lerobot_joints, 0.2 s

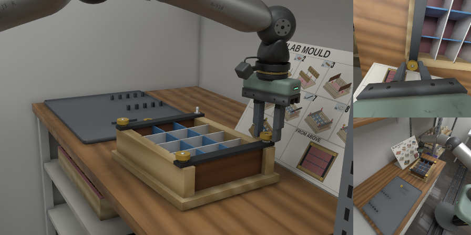R joints 13 64 -9 47 8 70 144, 719 -203 107, 0 0 -100, -28 96 0, 34. Torso joints 584. Base. Camera 128 -878 400, 46 84 -29, 88 -48 2
{"j1.pos": 13.4, "j2.pos": 63.8, "j3.pos": -8.6, "j4.pos": 46.7, "j5.pos": 8.4, "j6.pos": 69.9, "j7.pos": 143.7, "grip.pos": 31, "t1.pos": 584.5, "forward.pos": 0.0, "left.pos": 0.0, "turn_left.pos": 0.0}

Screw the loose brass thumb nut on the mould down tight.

{"j1.pos": 15.2, "j2.pos": 63.8, "j3.pos": -4.1, "j4.pos": 46.5, "j5.pos": 4.1, "j6.pos": 69.9, "j7.pos": 117.9, "grip.pos": 31, "t1.pos": 584.5, "forward.pos": 0.0, "left.pos": 0.1, "turn_left.pos": 0.0}
